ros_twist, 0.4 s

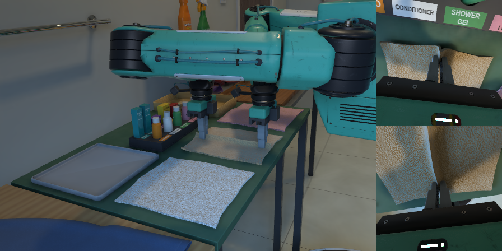R 316 38 769, 1 0 -100, 8 -100 0, 5. L 512 54 768, 0 0 -100, 7 -100 0, 5. Base. Camera -68 942 1173, 55 -77 -33, -82 -57 -6

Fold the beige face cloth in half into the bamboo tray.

right_twist: {linear: {x: 0.000, y: 0.002, z: 0.084}, angular: {x: 0.00, y: 0.00, z: 0.00}}
right_gripper: {position: 0.005}
left_twist: {linear: {x: 0.001, y: -0.001, z: 0.084}, angular: {x: 0.02, y: 0.00, z: 0.02}}
left_gripper: {position: 0.004}
cmd_vel: {linear: {x: 0.000, y: 0.000}, angular: {z: 0.000}}
